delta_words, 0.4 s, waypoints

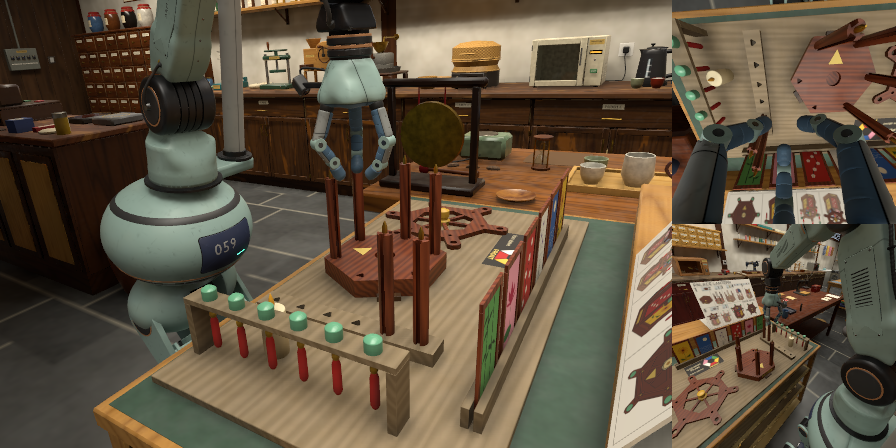R 18 168 662, 0 100 1, 91 0 41, 34, tips 0 -25 146, 22 13 147, -22 12 146. Base. Camera 1212, -2 36 93, 100 6 0

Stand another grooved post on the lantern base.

R right 28 down 9 near 87 cw 26 open 1i500500500m500500500 B500500500
